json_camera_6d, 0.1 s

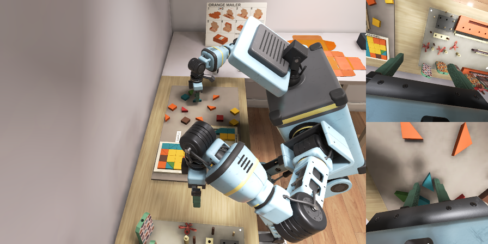R 80 -141 1545, 4 71 70, 9 70 -71, 36. L 46 190 809, 4 71 70, -11 70 -70, 110. Base. Camera 1831, -4 -71 -70
{"right": {"position": [0.080, -0.141, 1.545], "rotation": [0.995, -0.094, 0.035, 0.091, 0.699, -0.710], "gripper": 0.036}, "left": {"position": [0.046, 0.190, 0.809], "rotation": [0.993, 0.044, -0.106, -0.106, 0.705, -0.702], "gripper": 0.110}, "base": [0.000, 0.000, 0.000]}

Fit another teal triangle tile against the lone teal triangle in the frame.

{"right": {"position": [0.080, -0.141, 1.545], "rotation": [0.996, -0.088, 0.029, 0.082, 0.699, -0.710], "gripper": 0.016}, "left": {"position": [0.046, 0.190, 0.809], "rotation": [0.993, 0.044, -0.107, -0.106, 0.705, -0.702], "gripper": 0.110}, "base": [0.000, 0.000, 0.000]}
